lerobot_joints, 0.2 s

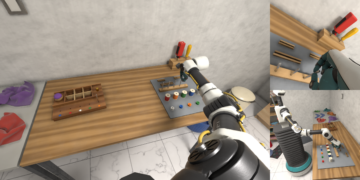R joints 21 59 58 47 -55 13, 425 -737 885, 0 0 -100, 80 -60 0, 0, tips 18 37 106, 19 54 107, 7 45 65, -10 41 59, -21 41 53. Torso joints 348. Base. Head -37 43. Camera 75 -57 1452, 56 -44 -70, -60 -80 2
{"j1.pos": 20.5, "j2.pos": 59.4, "j3.pos": 58.3, "j4.pos": 46.8, "j5.pos": -54.5, "j6.pos": 12.6, "grip.pos": 0, "thumb_x.pos": 17.8, "thumb_y.pos": 36.7, "thumb_z.pos": 105.9, "index_x.pos": 18.9, "index_y.pos": 53.6, "index_z.pos": 107.3, "middle_x.pos": 6.8, "middle_y.pos": 44.7, "middle_z.pos": 65.0, "ring_x.pos": -9.7, "ring_y.pos": 40.8, "ring_z.pos": 58.6, "little_x.pos": -21.2, "little_y.pos": 41.0, "little_z.pos": 52.8, "t1.pos": 347.9, "forward.pos": 0.0, "left.pos": 0.0, "turn_left.pos": 0.0, "pan.pos": -36.9, "tilt.pos": 42.6}

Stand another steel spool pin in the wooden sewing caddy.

{"j1.pos": 17.5, "j2.pos": 64.6, "j3.pos": 66.0, "j4.pos": 50.2, "j5.pos": -58.7, "j6.pos": 17.0, "grip.pos": 0, "thumb_x.pos": 18.4, "thumb_y.pos": 40.1, "thumb_z.pos": 104.7, "index_x.pos": 19.9, "index_y.pos": 49.6, "index_z.pos": 106.3, "middle_x.pos": 6.8, "middle_y.pos": 44.9, "middle_z.pos": 64.8, "ring_x.pos": -9.7, "ring_y.pos": 41.8, "ring_z.pos": 57.6, "little_x.pos": -20.9, "little_y.pos": 41.1, "little_z.pos": 52.7, "t1.pos": 348.0, "forward.pos": -0.1, "left.pos": 0.2, "turn_left.pos": 0.0, "pan.pos": -36.7, "tilt.pos": 42.6}
